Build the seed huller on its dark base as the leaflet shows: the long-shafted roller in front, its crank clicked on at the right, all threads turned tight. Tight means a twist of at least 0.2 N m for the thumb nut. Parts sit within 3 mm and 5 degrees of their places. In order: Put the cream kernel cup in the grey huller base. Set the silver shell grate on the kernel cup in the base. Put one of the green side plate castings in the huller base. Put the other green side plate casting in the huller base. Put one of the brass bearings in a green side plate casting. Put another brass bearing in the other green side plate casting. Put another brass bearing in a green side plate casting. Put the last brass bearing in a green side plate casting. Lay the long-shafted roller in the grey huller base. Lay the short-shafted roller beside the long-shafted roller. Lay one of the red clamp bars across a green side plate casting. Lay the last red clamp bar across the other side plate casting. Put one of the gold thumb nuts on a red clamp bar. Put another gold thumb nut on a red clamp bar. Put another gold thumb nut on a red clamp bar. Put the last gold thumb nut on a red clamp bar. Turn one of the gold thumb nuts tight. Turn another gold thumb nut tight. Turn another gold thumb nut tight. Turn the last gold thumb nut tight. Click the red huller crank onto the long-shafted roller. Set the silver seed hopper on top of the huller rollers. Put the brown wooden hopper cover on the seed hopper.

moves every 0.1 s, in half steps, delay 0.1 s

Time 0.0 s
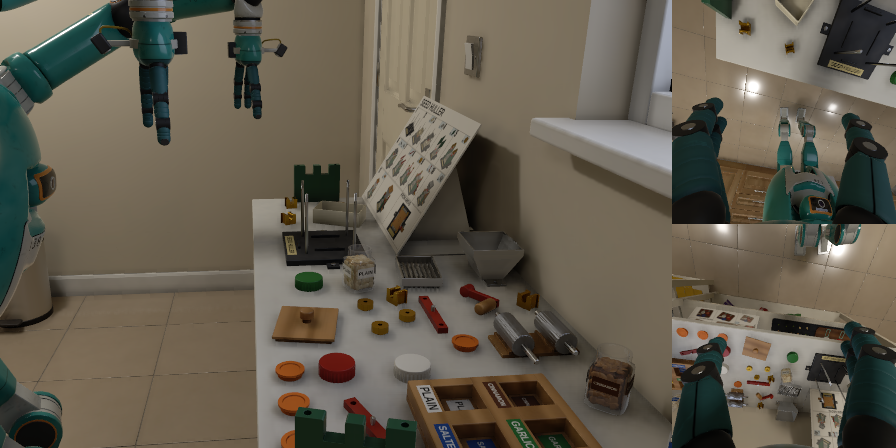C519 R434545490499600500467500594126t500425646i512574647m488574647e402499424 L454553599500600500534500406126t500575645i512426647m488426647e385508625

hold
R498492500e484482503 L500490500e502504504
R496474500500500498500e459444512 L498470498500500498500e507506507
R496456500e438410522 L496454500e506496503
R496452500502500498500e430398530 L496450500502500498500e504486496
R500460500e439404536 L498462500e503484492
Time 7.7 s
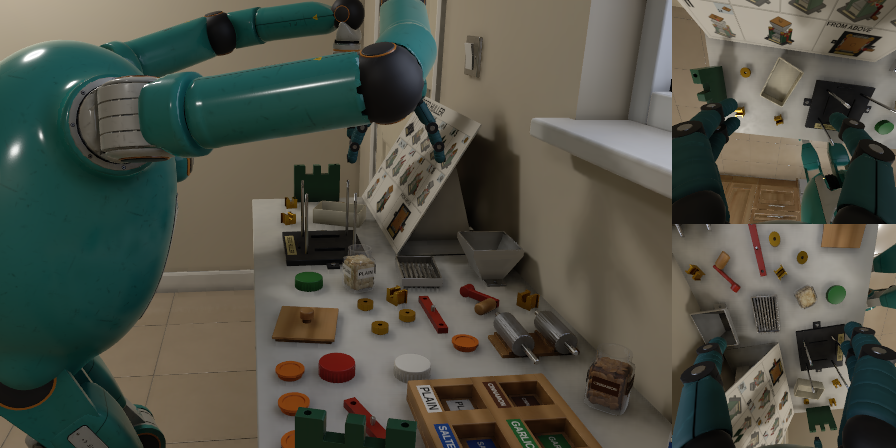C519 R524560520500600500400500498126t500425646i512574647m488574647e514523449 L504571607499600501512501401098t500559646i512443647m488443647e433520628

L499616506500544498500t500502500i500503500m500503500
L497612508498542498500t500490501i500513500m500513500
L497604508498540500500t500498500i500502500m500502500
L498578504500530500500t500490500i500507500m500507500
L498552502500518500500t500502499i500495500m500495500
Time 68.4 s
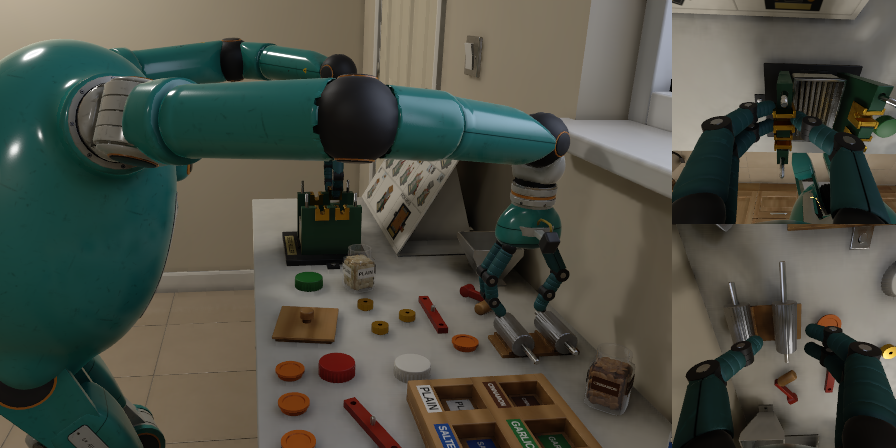C519 R565601464499600500401499486046t500468645i512531647m488531647e505530423 L500592574499600499511500401015t500516645i512483646m488484646e442530621

L498510500
L498510500t500474486i500524489m500523489
L500508500
hold
hold
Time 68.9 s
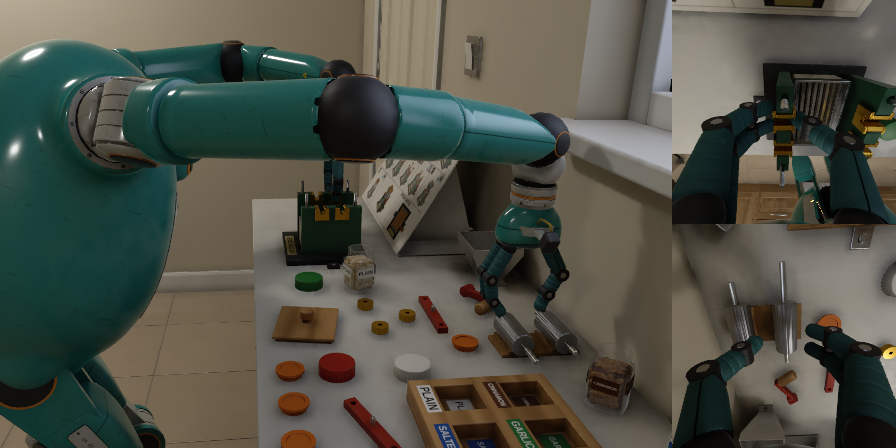C519 R565601464499600500401499486046t500468645i512531647m488531647e505530423 L499594574499600500511500401015t500516645i512483646m488484646e442531621

R498512502
R498528502
R498540502
R498546500500500498500i500499500m500499500
R500540500t500504499i500496499m500496499
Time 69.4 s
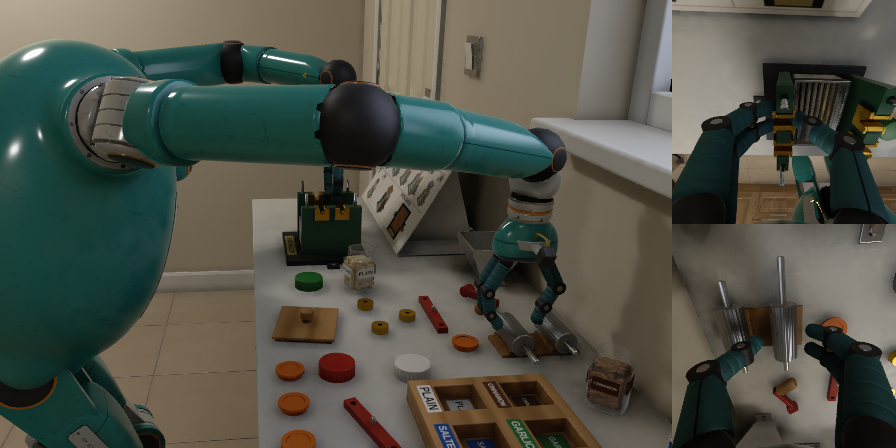C519 R565609464499600500401499486046t500468645i512531647m488531647e505533424 L499594574499600499511500401015t500516645i512483646m488484646e442531621

R500530500t500503501i500496500m500496500 Lt500479490i500519492m500518492
R500514500t500510501i500489500m500489500 Lt500493497i500507498m500507498
Rt500504500i500497500m500497500 Lt500501500i500499500m500499500
Rt500517494i500487496m500487496 Lt500502500i500498500m500498500
Rt500505500i500499500m500500499 Lt500502500i500497500m500497500
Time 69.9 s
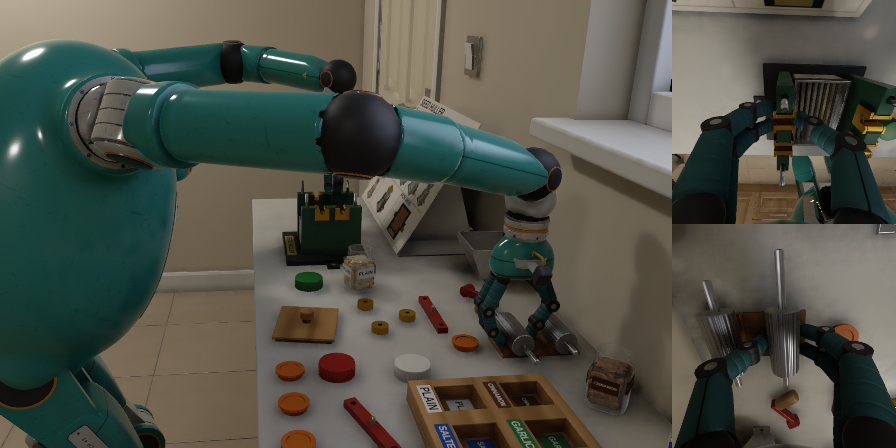C519 R565613464499600500401499486030t500476645i512523646m488523646e505535424 L499594574499600499511500401020t500518645i512481646m488481647e442531621

Rt500512497i500490498m500490498 Lt500503500i500496500m500496500
Rt500524491i500481494m500481494 Lt500508500i500493500m500493500
Rt500532483i500473489m500473489 Li500495500m500495500
Rt500531484m500474490
Rm500474490
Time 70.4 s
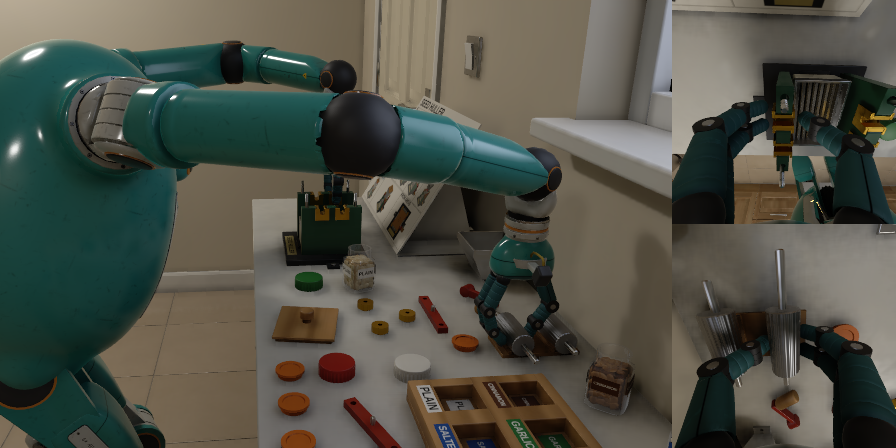C519 R565613464499600500401499486026t500479645i512522646m488522646e505535424 L500594574499600499511500401034t500526645i512474646m488475647e442531621

R500496500 L500496500
R500476500 L500474500
R500452502 L500452500500498500500t500505500i500496500m500495500
R493438511 L499444506500492500500i500495500
R480438524 L495452516500484500500i500496500
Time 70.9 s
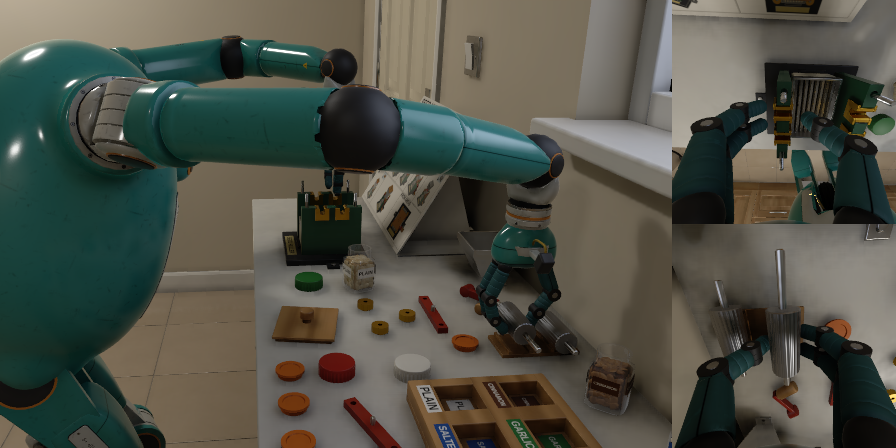C519 R564605465499600500401499487026t500479645i512522646m488522646e504531423 L500586575499600499513500401041t500530645i512471647m488472647e442527621

R459446554 L490478551500476500500m500498500
R441452582 L487502585502470500500
R427458601 L484524612502464500500
R423462603e512486525 L483536622500462500500
R423464601e517484537 L483542626500462500500
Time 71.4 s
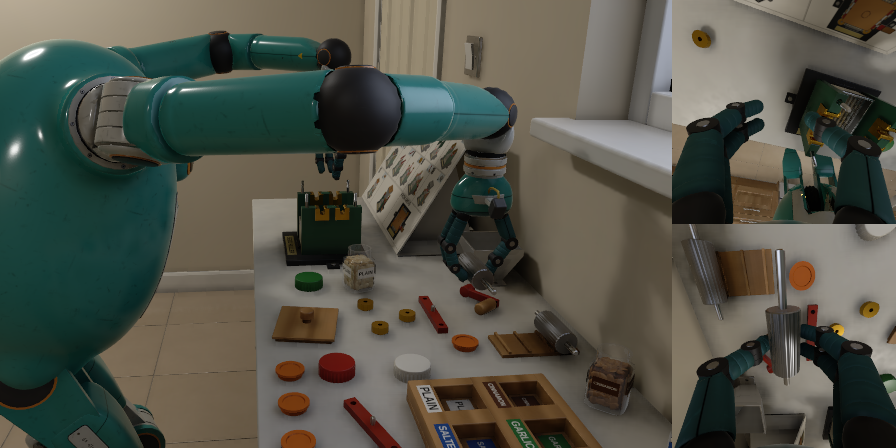C519 R548593486500600500401500486026t500479645i512522646m488522646e505527425 L496587598499600500541500409045t500532645i512470647m488470647e430528632

R425464603e520488542 L485544626502462500500
R425464601e523492552 L493548623502462500500
R423464603e523490558 L500552616500462500500
R423462603 L518550589500464498500
R423466601 L533550557502470500500
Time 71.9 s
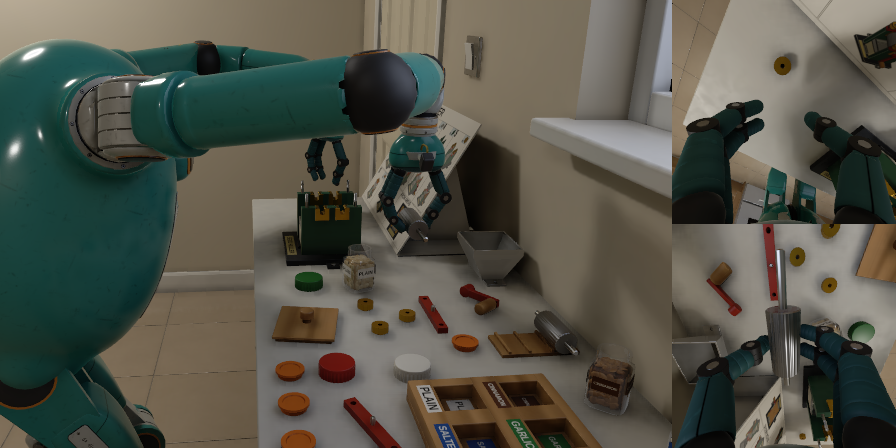C519 R527584513500600499401500486026t500479645i512522646m488522646e511524441 L496600629499600499571500429045t500532645i512469647m488470647e423534638

R425464601 L545540528502478500500
R425466601 L541532510502484500500
R421466603e507480602 L524518502
R421466603 L508506499502498498500
R421468603
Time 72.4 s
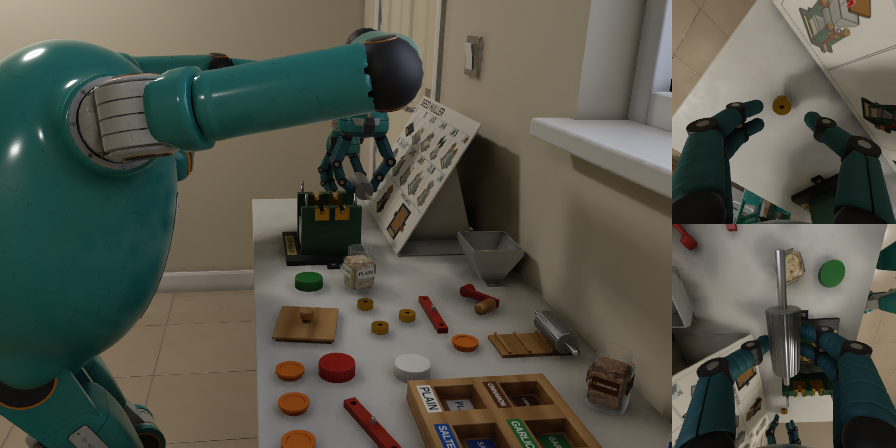C519 R504575544499600499401499486026t500479645i512522646m488522646e514520467 L504607633499600501579501439045t500532645i512469647m488470647e430539633

R424476597t500529486i500474490
R435484584502498500500
R449496565
R473522537
R491546513
